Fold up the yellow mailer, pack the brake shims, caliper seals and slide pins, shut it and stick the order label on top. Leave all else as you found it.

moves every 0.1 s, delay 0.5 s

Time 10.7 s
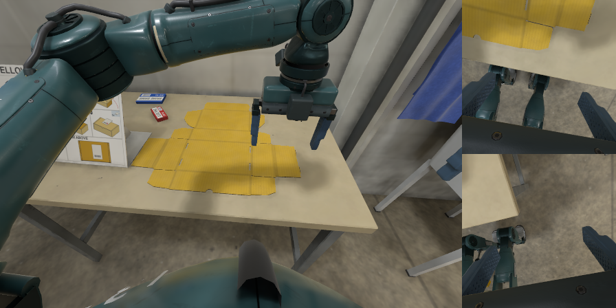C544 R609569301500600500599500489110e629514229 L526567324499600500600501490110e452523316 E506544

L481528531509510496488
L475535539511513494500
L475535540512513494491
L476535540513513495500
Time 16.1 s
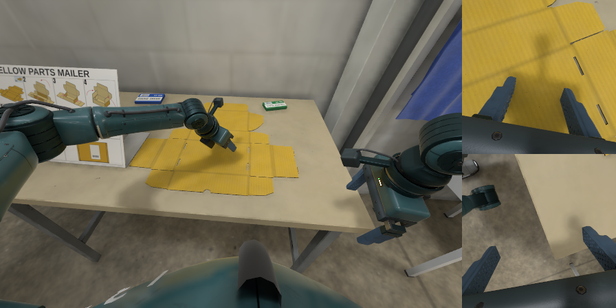C544 R566596300497599512520489597110e631541252 L495613374535584542577500436060e413551312 E506544

hold
hold
R497506500500500500487 L500508500
R494511501500500500474 L500516500
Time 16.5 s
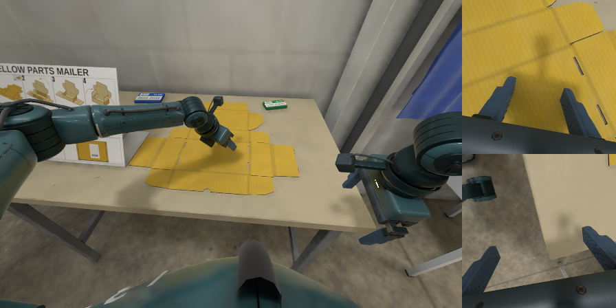C544 R565595300501599514509486599110e630537254 L495611374535584542577500436060e413550312 E506544

R492514501 L500520499
R493514501500500500473 L500517499500500499500
R493513501 L500513499
R493513502500500500478 L502513497
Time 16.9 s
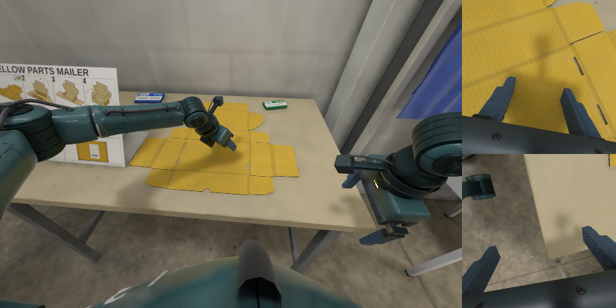C544 R565595300501599514508486599110e630537255 L495611374535584542577500436060e413550312 E506544

R493514503 L510513488
R493514502500500501483 L521513476
R493513501 L528514468e513503504
R494512501 L529514467e517505505
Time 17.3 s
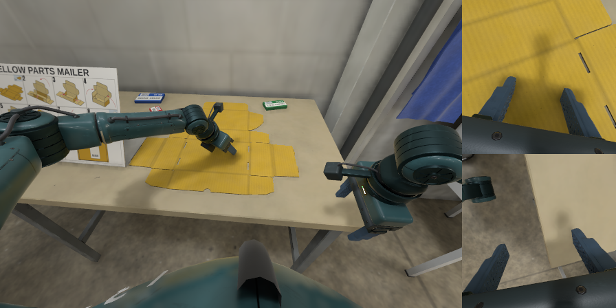C544 R562600301502599514508486599080e628539259 L495617374536583543577500436060e413554312 E506544

R496508502 L529514467
L529514467
L528514466
L529514465
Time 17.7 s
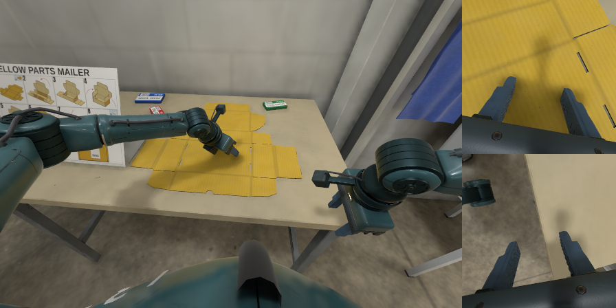C544 R559606301501599514508486599049e627541263 L498616371536582544577501436060e414554312 E506544

L529515467
L529515468
L527515469e525508503
L500501503500500500500
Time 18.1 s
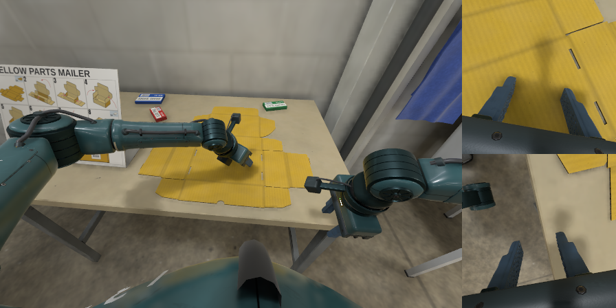C544 R558610301501599514508486599045e626542265 L510617360536583544577501436060e420556314 E506544

hold
L500501502
hold
hold
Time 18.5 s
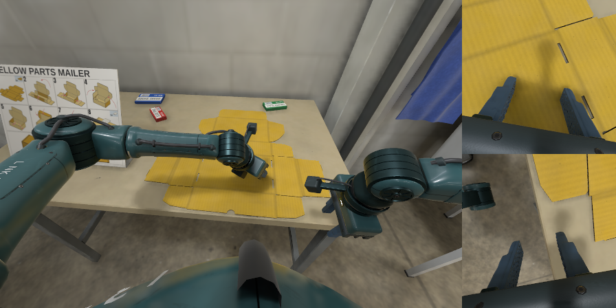C544 R557610301501599514508486599045e626542265 L519617350536582545577501437060e426558315 E506544

L499485505
R500501500 L498472511500502500500
L497475516500511501500
R496501500501500500500 L494488518499521502503
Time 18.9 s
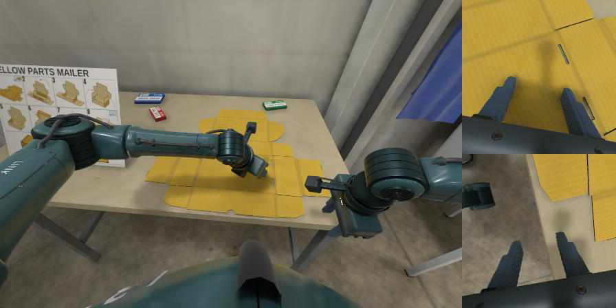C544 R557610301501599514508486599045e626542265 L519617350536582545577501437060e425558315 E506544

R477502503506500499500 L491497521499528501500
R457504505511501498500 L489501523499530501500
R447505505514501498500 L488502523500530501500
R446505505514501499500 L488503523500530501500
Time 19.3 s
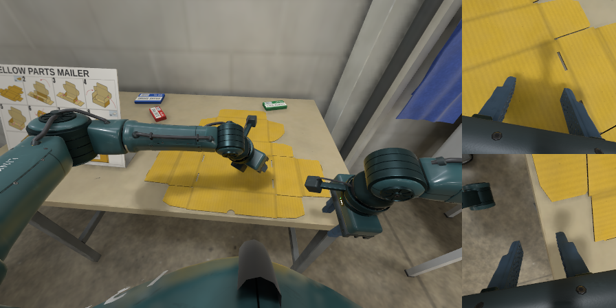C544 R557610301501599514508486599045e626542265 L518611352537582544577501436060e424555315 E506544

R445505505515501499500 L488504522500531502500
R445505505515501498500e433514546 L488505521500531502500
R451505504513501499500 L490509517500525501500
R461506503511500499500 L493515512501516500500
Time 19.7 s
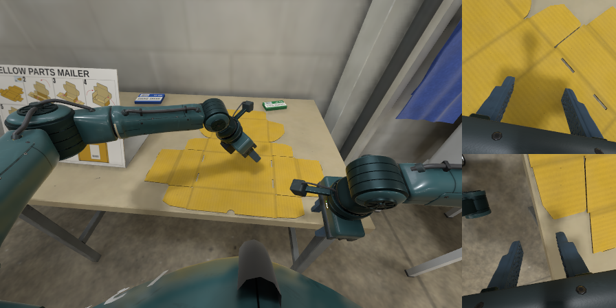C544 R548611302502597522508477597045e619544275 L514608361548584527548501412063e421552315 E506544

R475512502507500500500 L496519507501508500500
R489519501 L498521503
R497515500 L500515501
R499506500 L500507499
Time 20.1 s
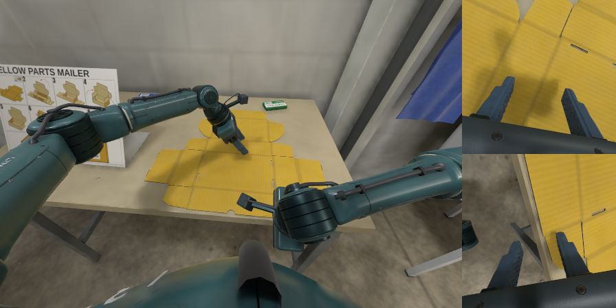C544 R524613304505590543509456590045e594551297 L509610371553585502505500400063e428556316 E506544

L505507492e496499500
L512507483
L517507476
L518507475
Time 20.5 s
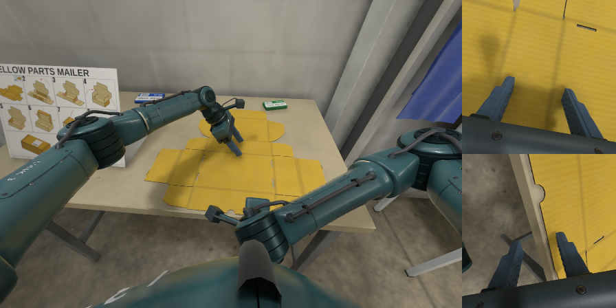C544 R513617305506585553509447584045e579556302 L507617374553585494489499401063e435560316 E506544

L516508477
L514508480
L510510486
L505512493
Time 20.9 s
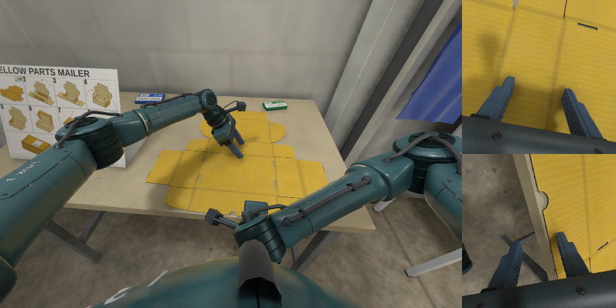C544 R512619305506585553509447584045e579557302 L509618371553585494490499401063e434560316 E506544

hold
L502513496
hold
hold
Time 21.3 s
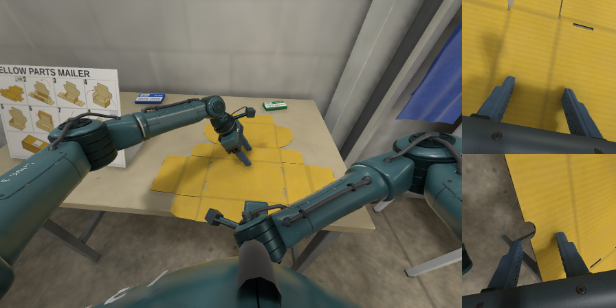C544 R512619305506585553509447584045e579557302 L515617363553585495490500401063e431560316 E506544

hold
hold
R500501501
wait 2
R504499507
R507497512500499500500
R506490509
R502481505500500500493
R502474509
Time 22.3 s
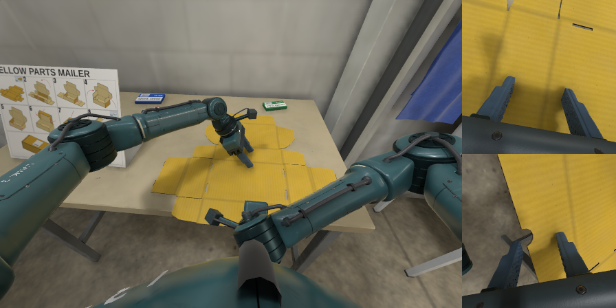C544 R512620306506585553509447584045e579558302 L516617362553584495490500401063e431560316 E506544

R502471515501500500492
R503474524501501500500 L502513496
R503480530500501500497
R503488533498500501500
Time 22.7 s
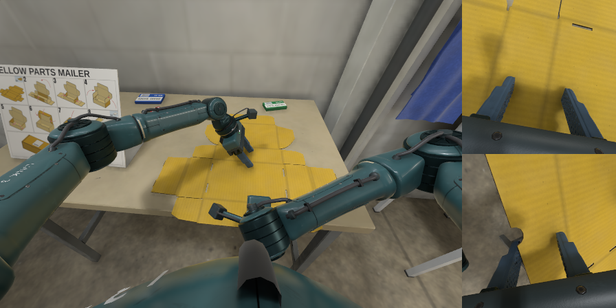C544 R514618308505585552508447585046e582555302 L516617362553584495490500401063e431560316 E506544

R504496534497500501500
R504504535497500500500e505496498
R504510534497501500500e504498499
R504515528497501501500
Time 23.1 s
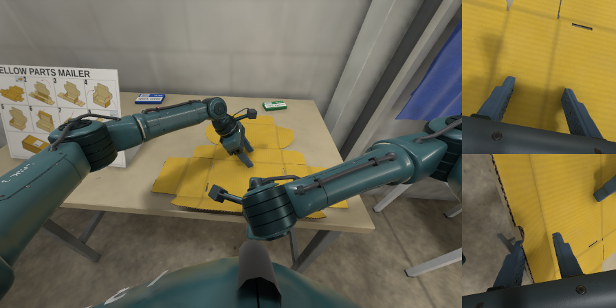C544 R515607312505585552508448585036e584549302 L516617362553584495490500400062e431560316 E506544

R503517521497500501500
R503518515497500500500
R502519512497500500500
R502518511
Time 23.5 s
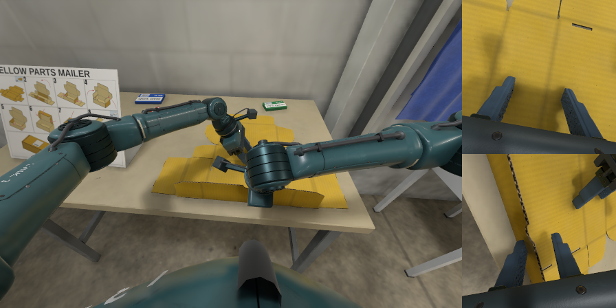C544 R516604325505588548508452587034e588545301 L516617362553584495490500400062e431560316 E506544

R502514508
R501499499502501499500 L502513496499501501500
R501484488503501499493
R505476476501500501500
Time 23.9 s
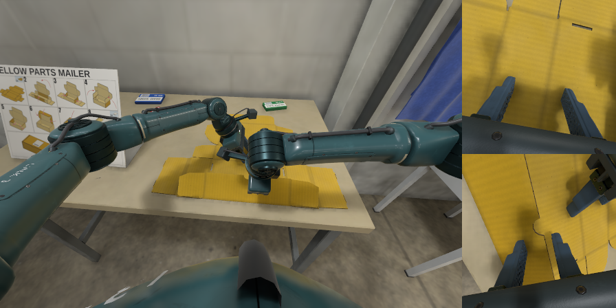C544 R516609333504590543509457590034e588547301 L516617363553584495490500400062e431560316 E506544

R510475468498500503483
R516479463495500504500
R522484460493500503491e529490483 Le501503499
R531492462493500498500e528491483
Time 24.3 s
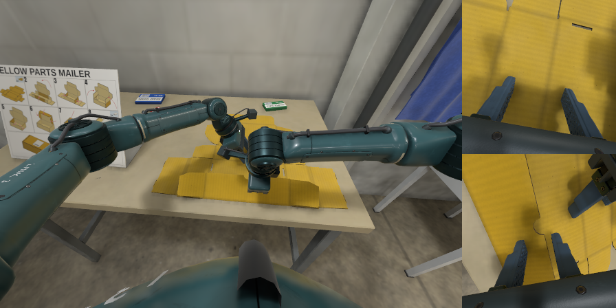C544 R517609333504591541509459591034e588547301 L516617362553584495490500401062e431560316 E506544

R539500467494500493492e526493481
R541507473495500491500
R539512481495500491500
R533519492496500494500
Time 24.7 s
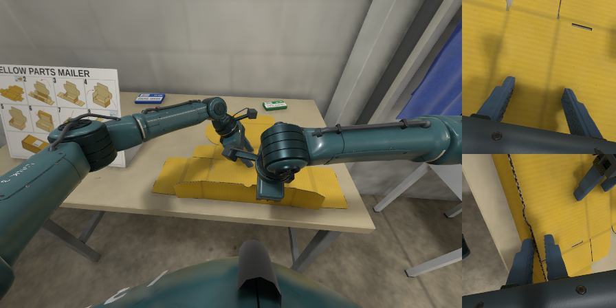C544 R520599320501592539510461592016e595543297 L516617362554584495490500401063e431560316 E506544

R527527502498501497500
R523533509
R520533511
R513521508
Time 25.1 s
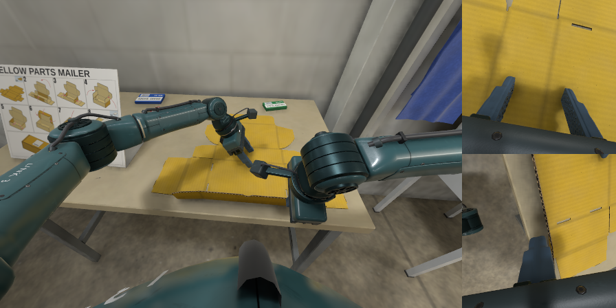C544 R535597306507595531508468594000e606540289 L516617362554584495490500401063e431560316 E506544

R504508503
hold
R500500501
R501501504
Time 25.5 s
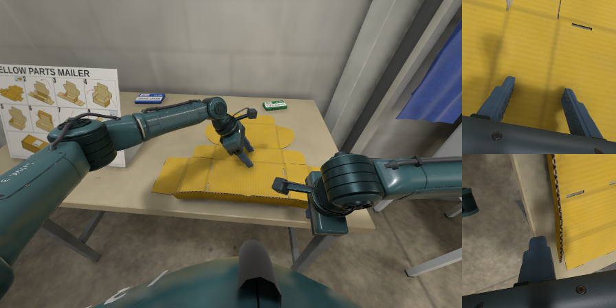C544 R547608305513595528507471595000e614545281 L516617362553584495490500401063e431560316 E506544

R505503517
R508505532500499501500e502495499
R503500539499499506500
R494495538497500511500
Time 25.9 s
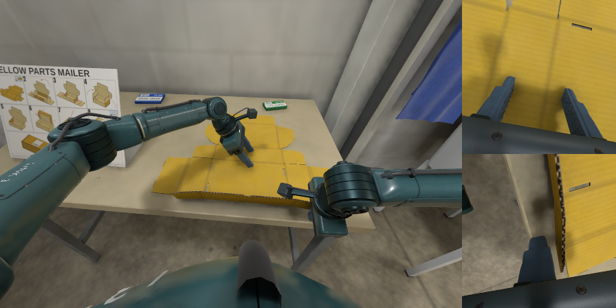C544 R550613307513595528507471595000e616547279 L516617362553584495490500401063e431560316 E506544

R485494532494500514500
R478496525491499514500
R469498516487499510500
R462500508484499506500
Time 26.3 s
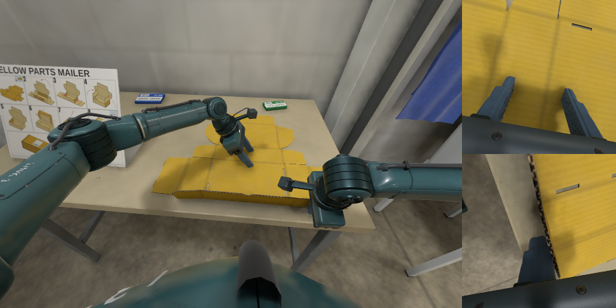C544 R552615314512595528506471596000e617547279 L516617362553584495490500401063e431560316 E506544

R462502497486499503500
R468505489490499501500
R477507484494499501500
R484508483e493501505
